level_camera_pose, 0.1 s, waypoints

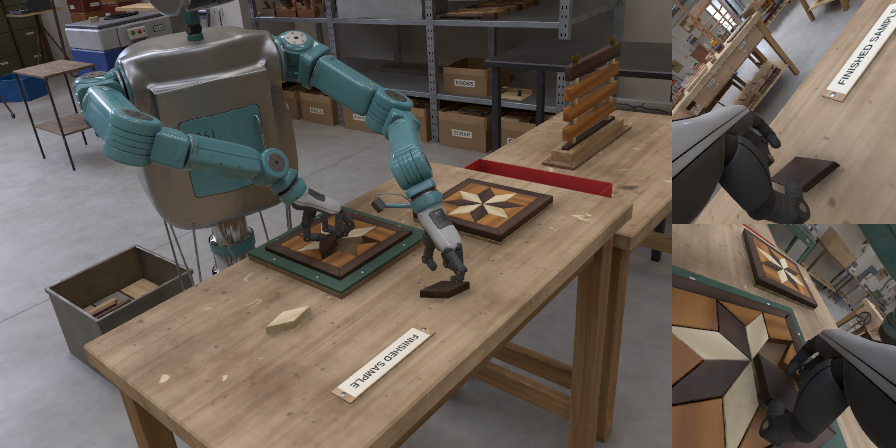R -90 639 1237, 0 100 0, 100 0 2, 21, tips 17 21 107, 17 71 108, 7 44 63. L 137 649 1054, 0 100 0, -51 0 86, 30, tips 16 -16 107, 16 -79 108, 6 -44 74. Base. Camera 687, -5 43 90, 99 12 0
R478660559500600500600500502021t500500500i500500500m500500500 L534662513500600500449500586030t500500500i500500500m500500500 B500500500

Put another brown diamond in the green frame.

R478660559501600507600499501007t500504498i501493497m500500501 L535664514500600500449500586030t500501500 B501500500
